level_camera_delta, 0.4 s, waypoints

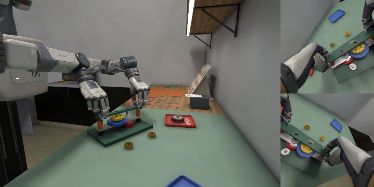R -154 204 574, 4 100 3, 71 -1 -70, 15, tips 15 31 125, 24 62 125, 7 61 126, -11 43 56, -22 42 51. L -13 205 705, -3 100 -4, -64 1 77, 15, tips 15 -32 125, 24 -62 126, 6 -61 125, -10 -43 56, -22 -42 51. Base. Camera 1121, 0 20 98, 100 0 0

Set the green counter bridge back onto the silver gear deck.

R500506500500500500485t501517495i499492498m499491496r500500500l501499501 L500507500500500500485t501484494i498509497m500507497r500500500l501501501
